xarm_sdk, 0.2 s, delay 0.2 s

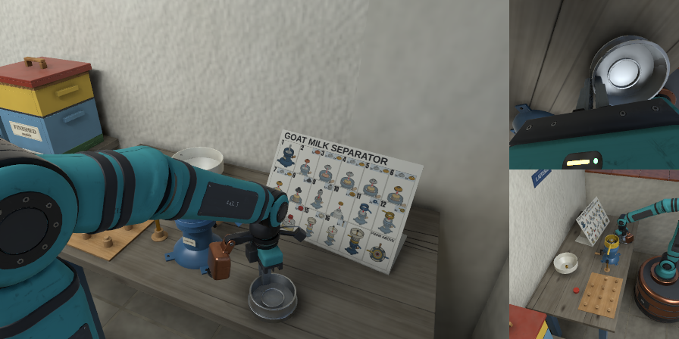R 513 -82 23, 0 0 -100, -72 -69 0, 6. Camera -103 -332 724, 79 35 -50, 41 -91 0
arm.set_servo_cartesian([512.8, -82.1, 23.3, -179.9, 0.0, -46.0])
arm.set_gripper_position(47)

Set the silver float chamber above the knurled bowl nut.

arm.set_servo_cartesian([513.1, -81.6, 40.6, -179.9, -0.1, -46.0])
arm.set_gripper_position(4)
